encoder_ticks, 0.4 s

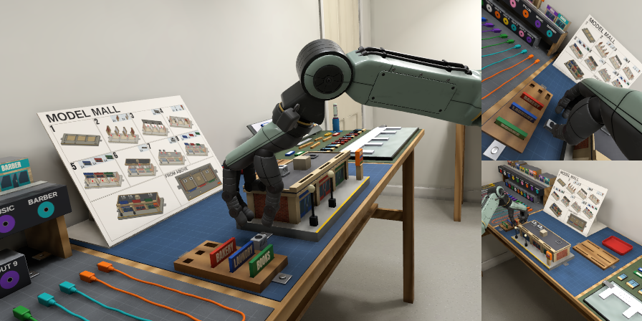R joints -17 13 93 -23 -76 37, 652 108 60, 1 -1 -100, 94 -35 2, 24, tips 20 34 149, 31 77 150, 8 78 150, -13 48 80. Torso joints 756. Base. Camera 523 670 281, 24 -95 -21, -97 -23 -10
1856,2196,3105,1786,1187,2470,24,20,34,149,31,77,150,8,78,150,-13,48,80,756,0,0,2048

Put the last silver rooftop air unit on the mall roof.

1854,2193,3097,1784,1200,2480,24,20,35,149,31,77,150,8,78,150,-13,48,79,756,0,0,2048
